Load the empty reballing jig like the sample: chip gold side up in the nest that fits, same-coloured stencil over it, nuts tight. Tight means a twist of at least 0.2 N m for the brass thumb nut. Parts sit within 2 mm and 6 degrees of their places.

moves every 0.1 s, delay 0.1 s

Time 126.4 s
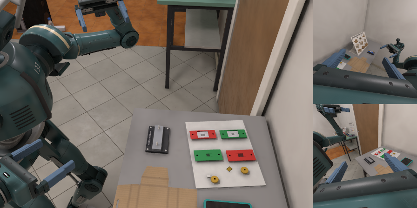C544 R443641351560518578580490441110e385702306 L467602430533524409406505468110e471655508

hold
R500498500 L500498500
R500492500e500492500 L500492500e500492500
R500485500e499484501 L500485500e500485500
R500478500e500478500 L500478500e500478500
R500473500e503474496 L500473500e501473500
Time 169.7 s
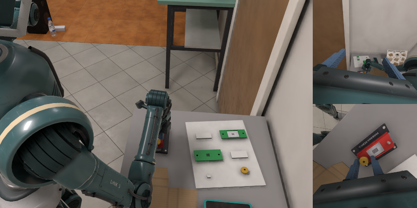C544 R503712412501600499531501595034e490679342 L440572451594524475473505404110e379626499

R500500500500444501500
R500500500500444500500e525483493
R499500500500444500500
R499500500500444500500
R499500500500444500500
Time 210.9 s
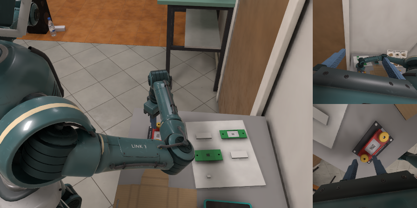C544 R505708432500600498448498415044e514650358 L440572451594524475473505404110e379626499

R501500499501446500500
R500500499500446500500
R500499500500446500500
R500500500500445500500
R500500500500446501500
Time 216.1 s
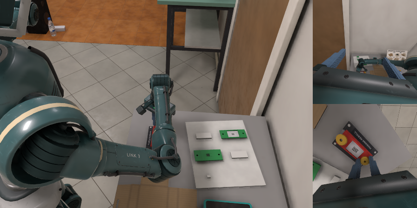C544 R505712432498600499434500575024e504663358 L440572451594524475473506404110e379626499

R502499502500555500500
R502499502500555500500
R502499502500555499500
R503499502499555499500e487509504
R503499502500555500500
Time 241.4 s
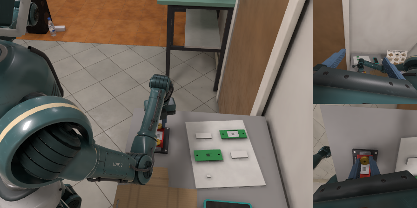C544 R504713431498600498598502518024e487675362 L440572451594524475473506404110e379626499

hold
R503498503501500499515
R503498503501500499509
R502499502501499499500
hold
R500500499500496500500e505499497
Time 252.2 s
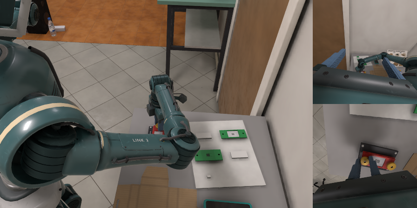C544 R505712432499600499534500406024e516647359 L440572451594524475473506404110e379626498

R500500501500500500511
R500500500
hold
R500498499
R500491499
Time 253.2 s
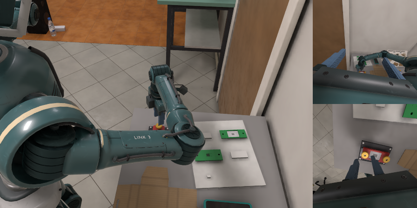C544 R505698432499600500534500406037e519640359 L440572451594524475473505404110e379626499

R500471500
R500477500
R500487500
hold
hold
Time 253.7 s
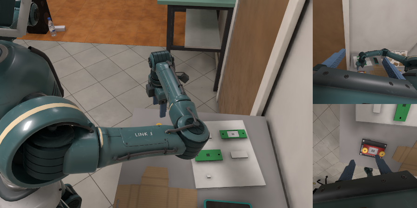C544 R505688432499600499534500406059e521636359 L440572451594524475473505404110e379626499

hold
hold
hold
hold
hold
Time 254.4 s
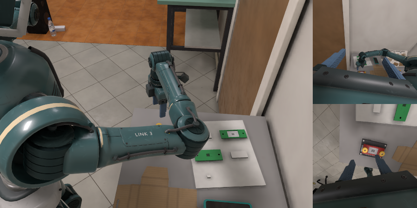C544 R505689432499600499534500406059e521636359 L440572451594524475473505404110e379626499

done
